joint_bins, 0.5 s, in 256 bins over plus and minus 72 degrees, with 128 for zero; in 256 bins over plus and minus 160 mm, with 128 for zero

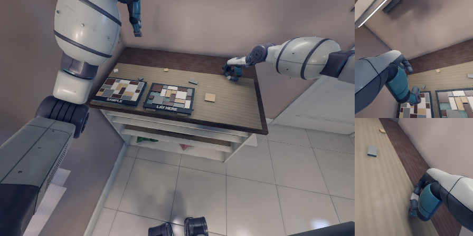R joints 103 58 -100 74 95 -32 -9, 843 -457 17, -1 0 -100, 93 36 -1, 10, tips 24 36 133, 27 78 135, 8 54 92. L joints 85 13 -32 95 23 -107 34, 837 48 336, 0 0 -100, -100 0 0, 33, tips 23 -22 138, 24 -95 140, 9 -54 93. Torso joints 452. Base. Camera 200 -11 615, 54 -9 -84, -16 -99 0

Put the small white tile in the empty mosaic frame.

131 129 127 131 125 126 133 0 128 131 128 128 125 128 128 128 123 128 128 128 128 128 128 128 70 128 128 128 128 128 128 128 128 128 128 128 128 128
